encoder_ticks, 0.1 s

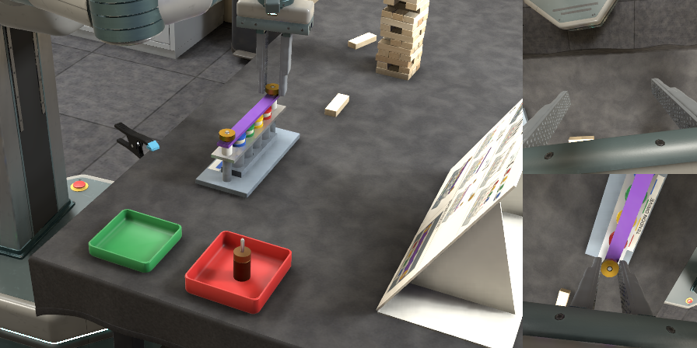R joints 98 33 -92 108 -83 90 159, 568 -131 110, 0 0 -100, -99 -11 0, 26. L joints 96 38 -80 128 -78 98 -89, 455 147 151, 0 0 -100, 0 100 0, 128. Torso joints 542. Camera 1017 -1491 843, -27 79 -54, 94 34 2
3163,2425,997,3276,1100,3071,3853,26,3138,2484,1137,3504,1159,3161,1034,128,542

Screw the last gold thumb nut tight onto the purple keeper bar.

3164,2424,995,3276,1102,3070,3894,37,3138,2484,1137,3504,1159,3161,1034,128,542
